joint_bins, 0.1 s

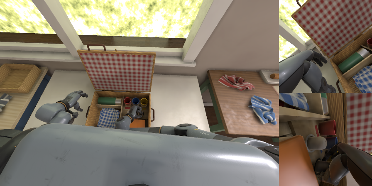R joints 21 -1 -97 61 -20 -95 78, 340 23 823, 13 -65 -74, 98 18 1, 18, tips 17 21 123, 25 67 125, 6 45 64, -14 43 56. L joints -51 40 1 130 17 -32 23, 323 393 979, 10 0 -99, -99 -5 -10, 76, tips 17 -1 123, 28 -92 125, 6 -93 124, -17 -93 121. Torso joints 865. Base. Head 6 63. Camera 113 7 1600, 45 5 -89, 10 -99 0

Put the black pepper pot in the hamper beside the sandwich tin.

128 128 128 128 128 128 128 8 127 123 129 129 133 129 128 128 128 128 128 128 128 128 128 128 128 128 128 201 128 128 128 128 128 128 128 128 128 128 128 128 128 128 128 128 128 128
